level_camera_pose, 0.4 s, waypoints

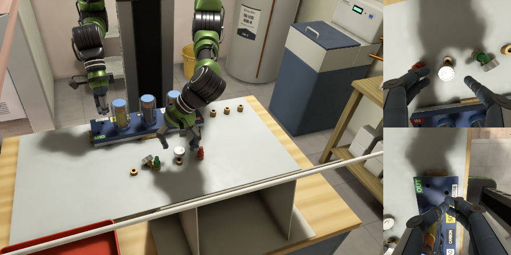R -261 623 781, 0 100 0, -41 0 91, 0, tips 0 -4 145, 12 4 146, -12 4 146. L -6 650 658, 0 100 0, -100 0 -6, 64, tips 0 41 145, 12 -40 147, -12 -40 147. Base. Camera 722, 3 66 75, 100 -5 0
R435656445500600500459500591000t500500500i500500500m500500500 L499662414500600500400500494064t500500500i500500500m500500500 B500500500

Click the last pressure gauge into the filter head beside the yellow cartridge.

R435652445500600500459500591006t500489501i500511501m500510501 L499665414500600500400500494054t500495500i500505500m500505500
